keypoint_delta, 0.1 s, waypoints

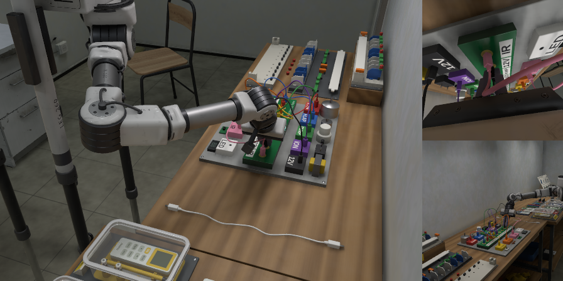R 155 621 939, 18 82 54, -94 -1 33, 11. Base. Camera 677, 0 55 83, 100 0 0

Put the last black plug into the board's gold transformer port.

R501514501488501502508501495 B500500500
